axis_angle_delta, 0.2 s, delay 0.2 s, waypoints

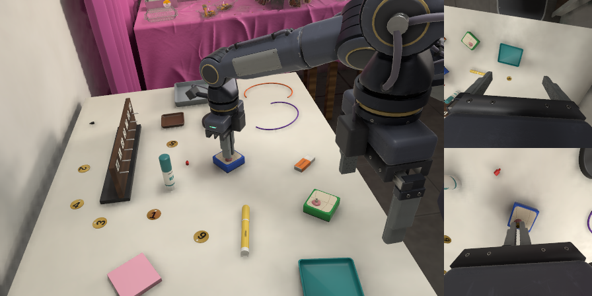R 569 -426 49, 0 1 -100, -59 -81 0, 7. L 446 -6 270, 0 0 -100, 0 100 0, 110. Base. Camera 644 296 598, -7 -80 -59, -99 14 -8

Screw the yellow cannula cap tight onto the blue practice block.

right position: 0.0 0.0 0.0; rotation: -0.49 -0.02 0.87 0.4; gripper: 2.2
left position: 0.0 0.0 0.0; rotation: -0.64 -0.77 0.01 0.1
base: 0.1 0.0 0.0
